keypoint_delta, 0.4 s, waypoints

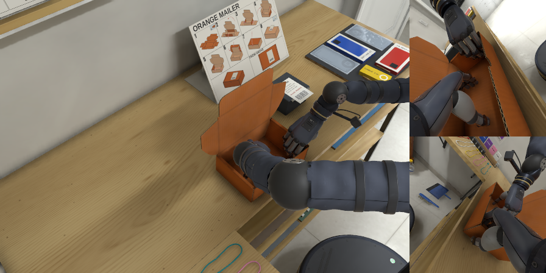R 304 976 765, -10 99 9, -72 -1 -69, 23, tips 15 35 125, 21 73 126, 4 72 126, -13 70 122, -28 65 109. L 155 988 708, -14 98 12, -58 2 -81, 84, tips 13 3 124, 20 -96 125, 4 -96 125, -13 -97 122, -28 -96 107. Base. Camera 1855, 0 76 65, 100 0 0

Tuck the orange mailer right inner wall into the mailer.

R499501501490500489514501511t502516493i500488497m501492498r501497499l500501500 L498514496505501505501499497t502499501i502500501m500501500r500500500l500498499 B500500500
